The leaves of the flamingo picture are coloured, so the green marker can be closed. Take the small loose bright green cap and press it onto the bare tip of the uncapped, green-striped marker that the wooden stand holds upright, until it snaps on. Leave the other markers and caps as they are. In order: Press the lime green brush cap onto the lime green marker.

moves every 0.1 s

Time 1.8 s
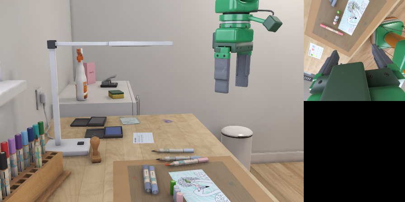C512 R547533429501600500561499579094e600428451

hold
hold
R499499500e504501492
Re506502487
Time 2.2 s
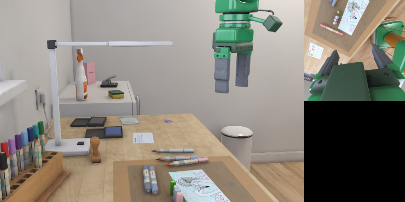C512 R547533429501600500561499579094e600428450

R499499501e506502488
R500499501e506503489
R500500501e506504489
R500500501e506504489
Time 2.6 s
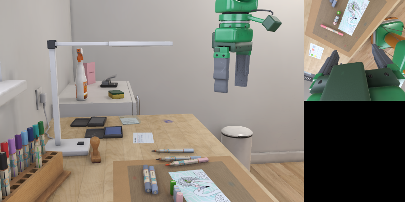C512 R547532429501600500561499579094e603430444

R500500501500501500500e505505490
Re505506490
R500500501e505506490
Re505507490
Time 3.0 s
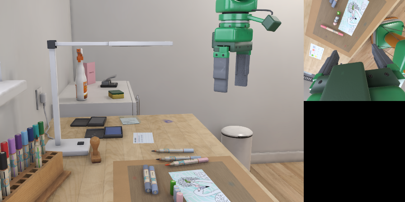C512 R547532429501600500561499579094e605432440

R499500501e505508490
Re505509490
Re505509491
R500500500500500500500e505509491
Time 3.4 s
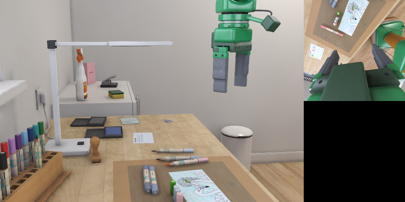C512 R547533429501600500561499579094e608436436

R499499500e505509492
R499499500500500501460e505510492
R497503502500497501460e501509495
R495508503500492500460
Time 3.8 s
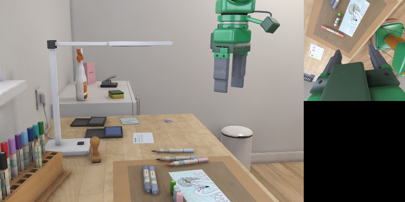C512 R546534429500600500559500581070e609440433

R492515505500484500460
R489520507501476501461
R486524509502470505500
R484527509502467508500
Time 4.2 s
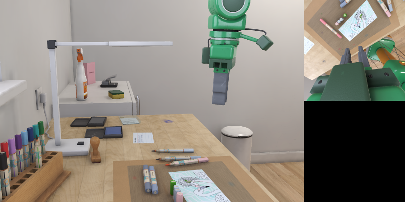C512 R541543432495600501524501597024e604443434

R482529510502466513500
R481529509502467516500
R484525508500471516500
R488521505499475514500
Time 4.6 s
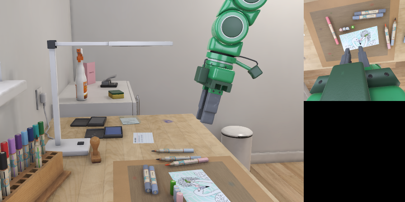C512 R533555435476597493478502598024e601444439

R490519503498477513500e486499533
R492518502497479511500e483502537
R493515502497482510500e481504542
R495514502496484508500e479507547
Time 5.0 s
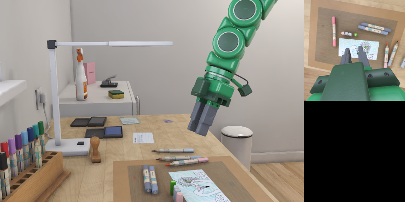C512 R529562436465591479450501587024e593445455

R495514500496485507500
R494514499496485507500
R495513499495485507500
R496513499494486506500
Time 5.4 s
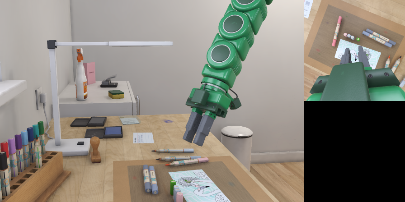C512 R526568437462585465432500574024e583452479

R495512499494486506500
R495512500494486506500
R494513500492488506500
R493515500491491507500
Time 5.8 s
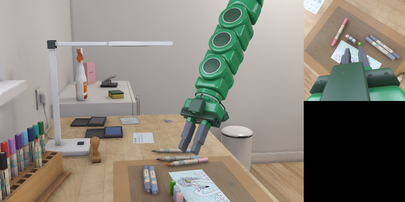C512 R523575437463577449420501559024e577467501

R492516500491493507500e497548544
R492514501490494507500e501549539
R492513501489497507500e507553539
R494512501489499507500e511551532
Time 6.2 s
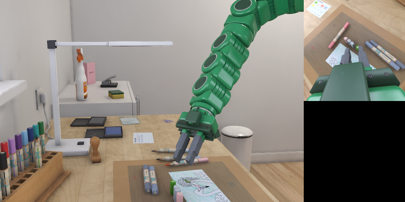C512 R520581438459564436416501554024e578489519

R498510500492499505500e506535519
R498506501495499503500e500517509
R497503501497500502500e498506503
Re498502501
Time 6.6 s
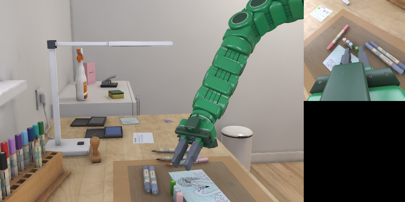C512 R518584438456557431416501555024e579499524

R500500500500500501500
hold
hold
R499503500
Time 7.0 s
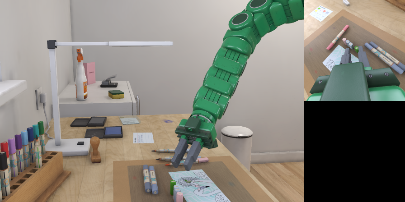C512 R518584438455557431416500554024e579499525

R497508498
R494513495500499500500
R492518493
R492519491e486509484
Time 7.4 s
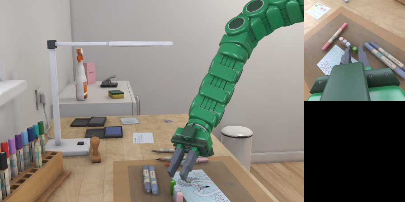C512 R515590436456557431415500553024e576503521

R494515491
R495510494501500500500
R497506497
Re496500497
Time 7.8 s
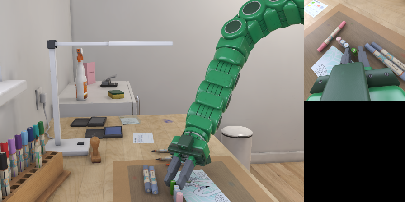C512 R513594434456558431415500553024e571505516

hold
R500500500
R500500500500500500476
hold
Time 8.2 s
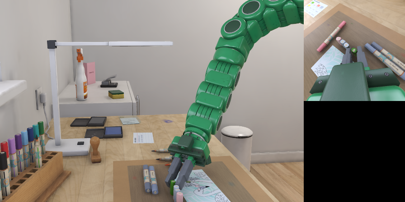C512 R514594434456558431415500553015e571504516

hold
hold
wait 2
R500490501
R500479502
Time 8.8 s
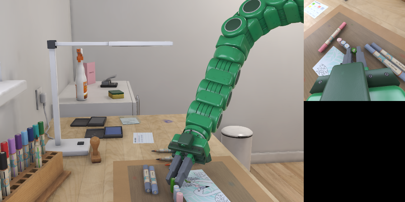C512 R514591434456558431416500553014e571503516

R497470502
R491465503500501500500
R478465504500502500500
R466469504500504500500
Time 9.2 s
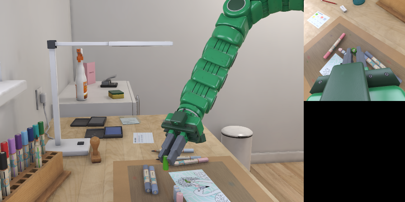C512 R507577435455558432416500555014e570487513

R457476505500506500500
R453480504500506501500
R451482504500507501500
R449481505500508501500
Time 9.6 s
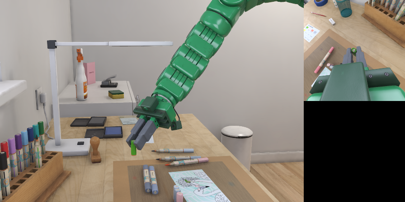C512 R487568436450558436421500561014e562477500

R450481504499507501500
R450481504499507501500
R450482505500508501500
R450481505500508502500
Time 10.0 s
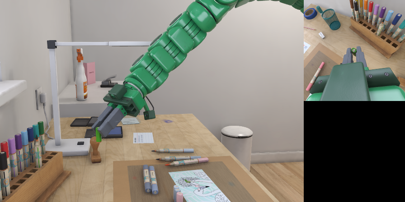C512 R466560437445558441427501568014e553474490

R449482505500507502500
R449486505500507501500
R448488505499507502500
R449491504499507502500
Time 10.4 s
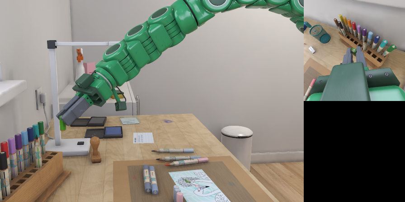C512 R444554438439558446434500575014e544478483

R456497504499505501500
R464497503499504502500
R474500503
R483500503
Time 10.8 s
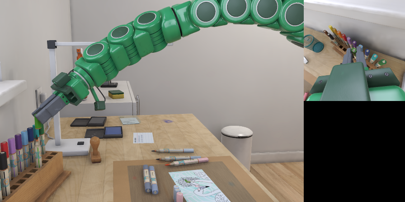C512 R431553438437557448437500578014e537487482

R492501503
R497501501500501500500
hold
hold
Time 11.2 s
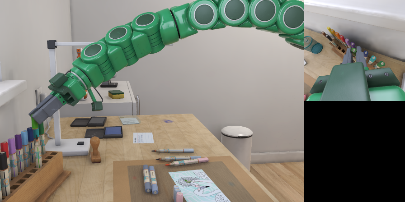C512 R430553439436557449438500578014e535489482

R502502498
R503504495
R503507495
R502511497
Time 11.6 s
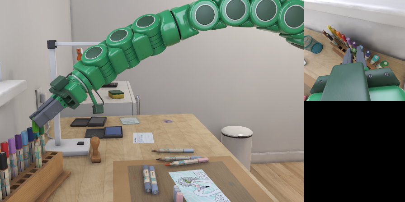C512 R431556437436557449438500578014e536489481

R501514499
R501515500
R501515500
R501513500
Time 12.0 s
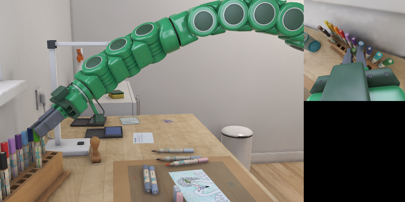C512 R431562437436557449437500578014e535493481

R501511500
R500509500
R500509500
R501510500
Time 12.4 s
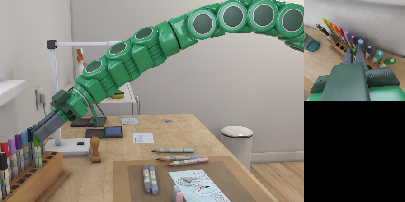C512 R431564437435556448438500578014e534495481

R501511500
hold
R501507499
R501503499
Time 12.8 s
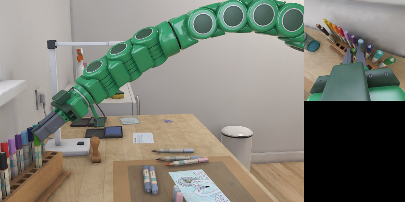C512 R431564437435556448438500578014e535495481

R500500499
R500497500
R500497500
hold
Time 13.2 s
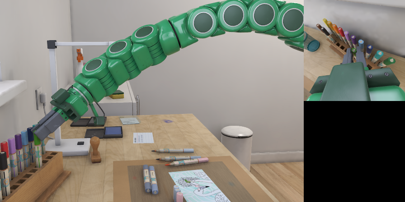C512 R431563437436557449438500578014e535494481

hold
hold
R500499500
R500498500
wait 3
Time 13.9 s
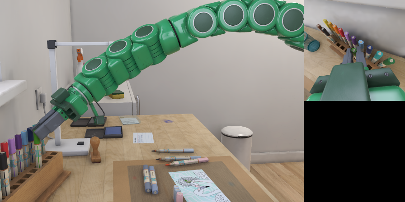C512 R431563437436557449438500578014e535494481

R500502500
R500503500500500500510
R500502500500500500507
hold
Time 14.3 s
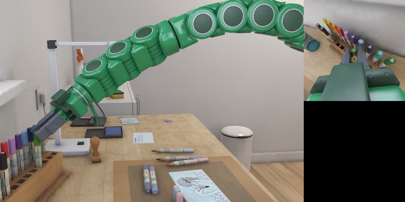C512 R431564437436557449437500578021e534495481

hold
R501498500
R503492502
R505484503
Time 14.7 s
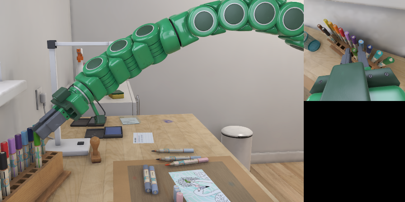C512 R432561437436557449438500578021e535493481

R508476504
R513472504
R524473504
R534478504
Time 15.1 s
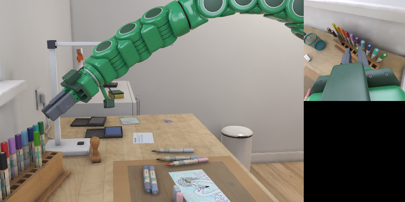C512 R440550439436557449438500578021e541481482

R534486503
R528491502
R517497501
hold
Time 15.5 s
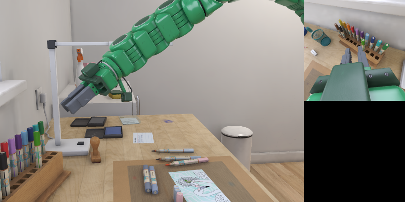C512 R449547440436557448438500578021e549471483

hold
hold
hold
hold
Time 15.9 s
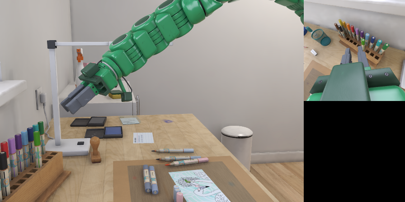C512 R449547440436557449437500578021e549471483

hold
hold
hold
hold
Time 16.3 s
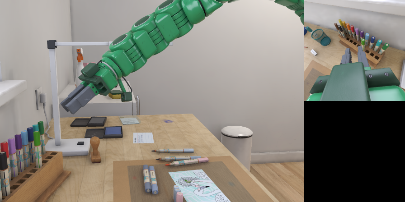C512 R449547440436557449437500578021e549471483

hold
hold
hold
hold
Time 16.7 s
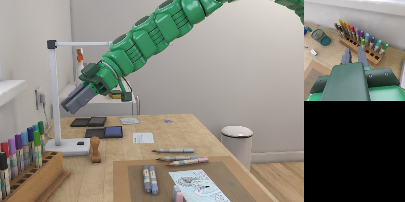C512 R449547440436557449437500578021e549471483

done
